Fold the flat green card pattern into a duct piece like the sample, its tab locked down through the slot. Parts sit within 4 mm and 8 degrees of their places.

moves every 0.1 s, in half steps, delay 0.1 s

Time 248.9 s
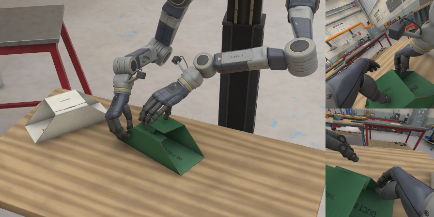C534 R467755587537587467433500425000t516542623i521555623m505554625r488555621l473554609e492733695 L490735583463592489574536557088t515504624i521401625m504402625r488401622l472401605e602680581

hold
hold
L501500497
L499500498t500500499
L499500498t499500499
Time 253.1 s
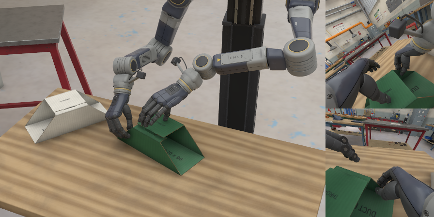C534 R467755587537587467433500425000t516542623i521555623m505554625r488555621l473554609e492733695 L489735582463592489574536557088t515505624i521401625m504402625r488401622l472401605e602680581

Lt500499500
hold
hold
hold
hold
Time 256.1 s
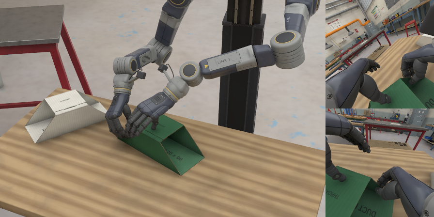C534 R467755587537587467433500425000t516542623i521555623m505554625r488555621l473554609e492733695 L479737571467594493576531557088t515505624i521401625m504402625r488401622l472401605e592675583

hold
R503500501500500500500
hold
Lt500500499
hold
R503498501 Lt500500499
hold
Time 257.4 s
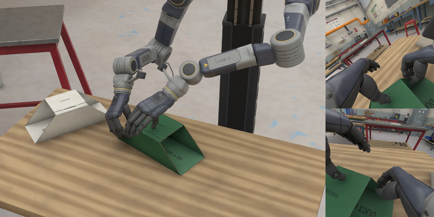C534 R467755587537587467434500425000t516541624i521556624m505554625r488555621l473554609e492734695 L480735571468595494576529558088t515505624i521401625m504402625r488401622l472401605e592673583

Rt500501500i500500499m500501500r500501500l500501500 L513458493504500494500e499454496
Rt500499500i500501500m500501500r500502500l500502500 L518464491504500494500e509460495
R501498502 L526468491504502492500
R496490506501502502500t500487500i500511502m500511500r500510500l499513500 L539472490502506493500
R491478512503502501500t500493500i500506501m500505500r500504501l500507500 L552474492499508492500
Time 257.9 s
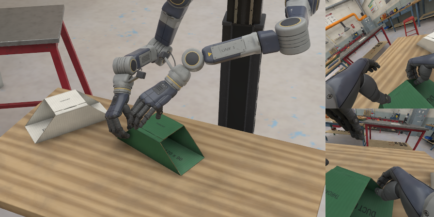C534 R467755587537587467433500425003t516539624i521558623m505557626r488558621l473556609e492733695 L484725568475597498579522558088t515505624i521401625m504402625r488401622l472401605e594663581

R481454519503502503500t500487500i500513501m499511500r500510501l500510500 L566474495497512492500e557468488
R475434526503502503500t499495500i500505500m499503499r500503500 L577476496497514491500e564466490
R473430526504500505500t500492501i500508501m499507500r500507500l500509500 L588482496497516491500e574468493
R477436525505498507500t500496500i500502500m500503500 L597484497495518491500e586470497
R482440526503496509500t500495500i500502500m500505500r500505500l500506500 L602490495492518490500e590476502
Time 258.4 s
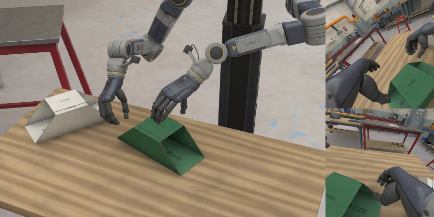C534 R460740593534589469432500426030t515525625i521572625m504569625r487569621l472571609e483729696 L505719566482598497587517547088t515505624i521401625m504402625r488401622l472401605e611654578

R485444524503492514500 L599492497493518492500e583482507
R490446525502488518500t500496500i500502500m500503500r500503500l500503500 L561496499
R491446529501486521500m500502500l500502500 L522498501499504498500
R492448531500484523500r500502500
R493454528500484523500
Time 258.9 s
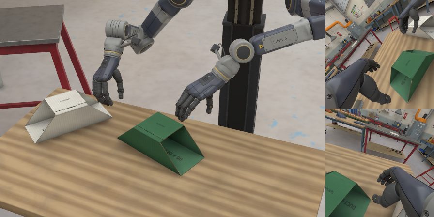C534 R456725600521594474440491420039t515520624i521574625m504574625r487574621l472576609e474722700 L521718565486599495592515537088t515505624i521401625m504402625r488401622l472401605e628650579

R498470518501490515500
hold
hold
hold
hold
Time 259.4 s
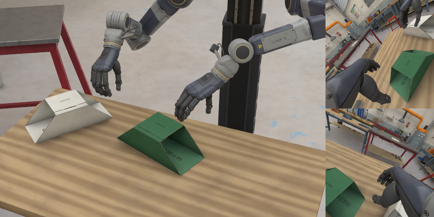C534 R455721603515596475447487417039t515520624i521574625m504574625r487575621l472576609e471719702 L521718565486599495592514537088t515505624i521401625m504402625r488401622l472401605e628650579

hold
R501498504
R503496503
Re495494504
R503498501
hold
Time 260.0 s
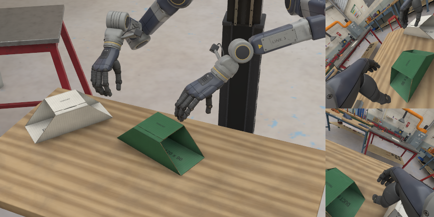C534 R455720603515596475447487417039t515520624i521574625m504574625r487575621l472576609e471719702 L521718565487599495592514537088t515505624i521401625m504402625r488401622l472401605e628650579

hold
hold
hold
hold
hold
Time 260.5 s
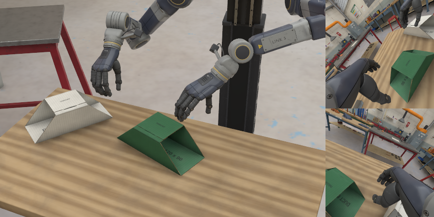C534 R455720603515596475447487417039t515520624i521574625m504574625r487575621l472576609e471719703 L521718565487599495592514537088t515505624i521401625m504402625r488401622l472401605e628650579

hold
hold
hold
hold
hold
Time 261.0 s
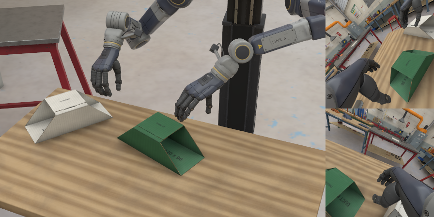C534 R455720603515596475446487417039t515520624i521574625m504574625r487575621l472576609e471719703 L521718565487599495592514537088t515505624i521401625m504402625r488401622l472401605e628650579

done
